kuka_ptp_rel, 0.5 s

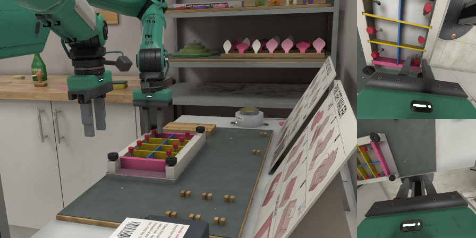R joints 88 25 -113 129 -108 72 -73, 361 -59 999, 0 0 -100, 0 -100 0, 40. L joints 65 64 -107 128 55 -67 -18, 359 286 898, -1 -1 -100, -100 0 1, 30. Torso joints 788. Base. Camera 800 -799 1231, -31 92 -25, 95 31 -4

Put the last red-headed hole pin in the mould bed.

L: PTP_REL {A1 1.23, A2 8.50, A3 4.97, A4 3.11, A5 5.23, A6 -2.28, A7 15.37}
